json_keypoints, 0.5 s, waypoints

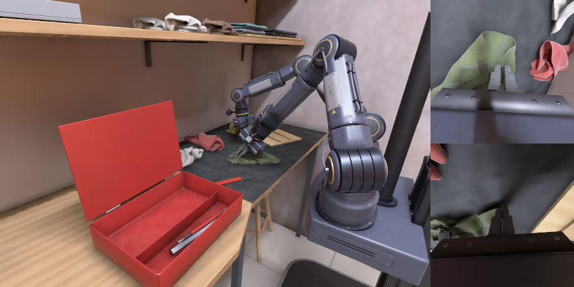R 550 -187 33, -26 3 -97, -11 -99 0, 2. L 504 -38 25, 57 -6 -82, 81 -9 58, 6. Base. Camera 57 845 471, 51 -77 -38, -83 -56 2
{"right": {"points": [581.0, -190.1, 149.3, 551.4, -175.8, 33.3, 549.0, -197.5, 33.3]}, "left": {"points": [435.1, -30.6, 123.2, 514.4, -39.4, 32.6, 493.2, -37.0, 17.6]}, "base": [0.0, 0.0, 0.000]}

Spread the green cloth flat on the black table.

{"right": {"points": [580.9, -190.1, 149.3, 551.3, -176.2, 33.4, 548.9, -197.2, 33.4]}, "left": {"points": [431.5, -29.7, 120.1, 508.9, -38.3, 28.2, 491.8, -36.4, 16.0]}, "base": [0.0, -0.2, 0.000]}
